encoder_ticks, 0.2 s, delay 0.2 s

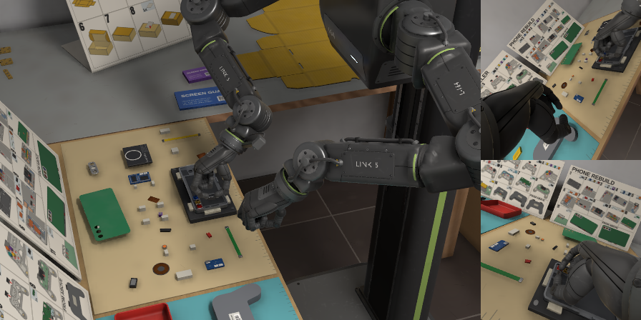R joints 68 17 -113 108 8 -70 131, 438 67 37, 12 39 -91, 99 -9 9, 5, tips 15 26 90, 16 50 92, 6 36 59, -8 35 52, -18 33 47. L joints 88 86 -116 133 44 -40 44, 398 274 125, 0 0 -100, -92 39 0, 4, tips 14 -27 91, 15 -51 92, 5 -36 62, -8 -34 55, -18 -33 50. Torso joints 817. Base. Camera 749 1248 1084, -24 -75 -61, -95 31 0
2816,2243,757,3272,2134,1257,3543,5,15,26,90,16,50,92,6,36,59,-8,35,52,-18,33,47,3052,3023,730,3562,2544,1597,2550,4,14,-27,91,15,-51,92,5,-36,62,-8,-34,55,-18,-33,50,817,0,0,2048

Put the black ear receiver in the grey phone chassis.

2791,2232,753,3255,2103,1264,3556,0,15,28,89,16,48,90,6,36,59,-8,34,52,-18,33,47,3052,3023,730,3561,2544,1597,2550,4,15,-27,90,15,-50,92,5,-36,62,-8,-34,55,-18,-33,50,817,0,0,2048
